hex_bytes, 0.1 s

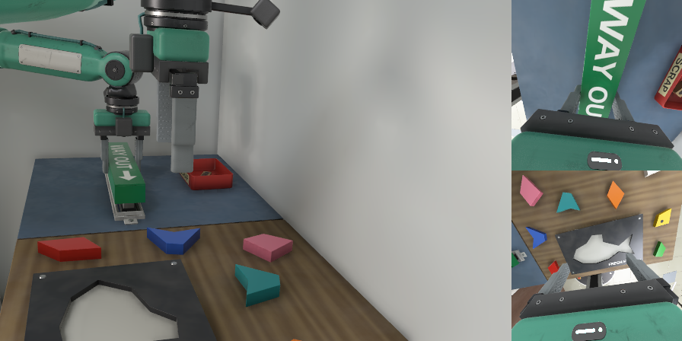R -80 132 512, 0 100 0, 30 0 -95, 110. L -267 316 1008, -1 100 -1, 94 1 35, 56. Base. Camera 374, 2 29 96, 100 -7 0

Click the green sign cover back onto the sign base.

8008008008008008000008018058128008008009A4800800800
